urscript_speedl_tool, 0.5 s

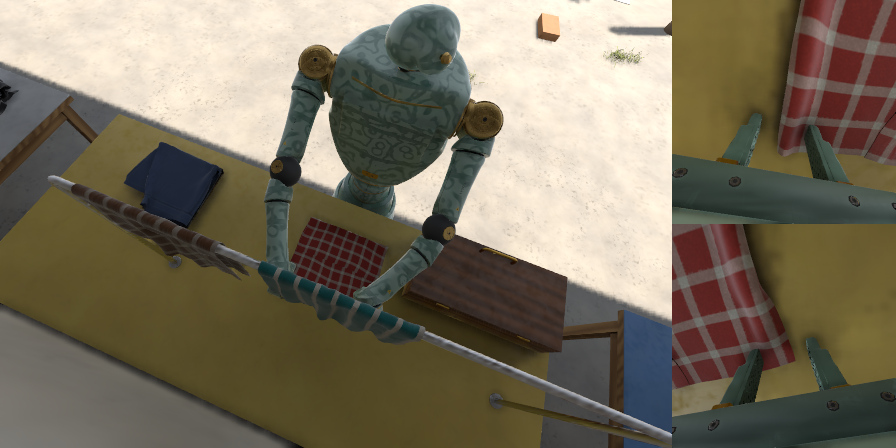R -107 1056 226, 3 100 3, -37 4 -93, 50. L 148 1059 144, 2 100 4, 37 -4 93, 50. Base. Camera 1073, 6 92 40, 100 -6 0

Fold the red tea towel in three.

speedl(in_tool([0.001, -0.001, 0.006, 0.00, 0.00, 0.00]), a=5) # right
rq_move(138) # right
speedl(in_tool([0.001, 0.000, 0.005, 0.00, 0.00, 0.00]), a=5) # left
rq_move(139) # left
set_base([0.000, 0.000, 0.000])
